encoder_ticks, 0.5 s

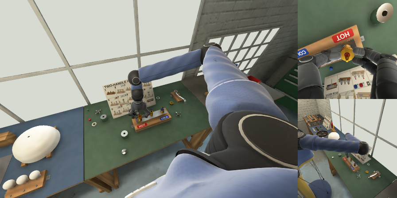R joints 83 53 -103 120 -76 -14 103, 599 -294 102, 1 0 -100, 61 79 0, 31, tips 0 -29 158, 15 23 160, -15 25 160. Torso joints 873. Base. Camera 122 -55 841, 58 -40 -71, -57 -82 0
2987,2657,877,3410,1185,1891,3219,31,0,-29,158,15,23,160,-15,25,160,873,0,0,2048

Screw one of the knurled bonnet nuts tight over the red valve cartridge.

3000,2654,862,3409,1195,1897,3819,16,0,-19,155,15,18,158,-15,18,157,870,0,0,2048
